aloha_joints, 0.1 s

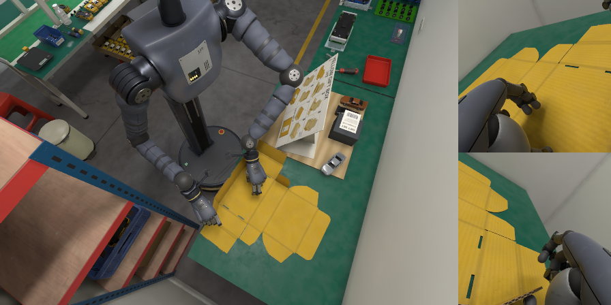R joints -16 17 4 112 3 -41 19, 478 -324 851, 34 -3 -94, 93 -16 34, 30, tips 15 16 107, 16 78 108, 7 44 75, -10 40 66, -22 39 59. L joints 65 9 -115 86 5 -47 106, 494 -108 824, 11 -24 -97, -91 37 -19, 54, tips 15 -13 124, 24 -81 125, 6 -81 125, -10 -40 66, -21 -39 59. Torso joints 792. Base. Camera 648 -331 1815, -32 25 -91, 72 70 -6
[1.133, 0.155, -2.014, 1.496, 0.085, -0.817, 1.856, 0.56, 0.015, -0.013, 0.124, 0.024, -0.081, 0.125, 0.006, -0.081, 0.125, -0.010, -0.040, 0.066, -0.021, -0.039, 0.059, -0.272, 0.301, 0.069, 1.949, 0.057, -0.716, 0.333, 0.31, 0.015, 0.016, 0.107, 0.016, 0.078, 0.108, 0.007, 0.044, 0.075, -0.010, 0.040, 0.066, -0.022, 0.039, 0.059, 0.792, 0.000, 0.000, 0.000]

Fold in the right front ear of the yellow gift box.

[1.108, 0.153, -2.014, 1.475, 0.046, -0.812, 1.874, 0.59, 0.017, -0.009, 0.124, 0.024, -0.082, 0.125, 0.006, -0.082, 0.125, -0.010, -0.040, 0.066, -0.021, -0.039, 0.059, -0.178, 0.382, -0.017, 1.900, 0.197, -0.744, 0.294, 0.31, 0.016, 0.017, 0.107, 0.016, 0.078, 0.108, 0.007, 0.044, 0.075, -0.010, 0.040, 0.065, -0.021, 0.039, 0.059, 0.791, 0.000, 0.000, 0.000]
